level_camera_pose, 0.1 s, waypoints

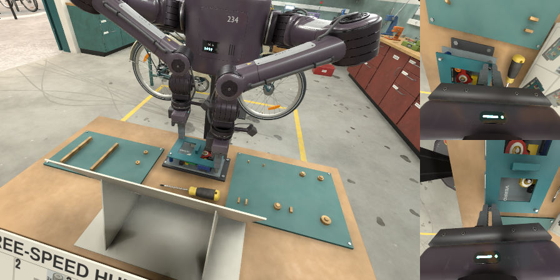R -72 476 636, 0 100 0, -11 0 -99, 7. L 65 477 490, 0 100 0, -12 0 -99, 8. Base. Camera 548, 5 61 79, 100 -8 0
R482619409500600500489500401007 L516619372500600500488500401008 B500500500

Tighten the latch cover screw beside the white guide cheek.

R482619409500600500426500433000 L516619373500600500425500434000 B501500500
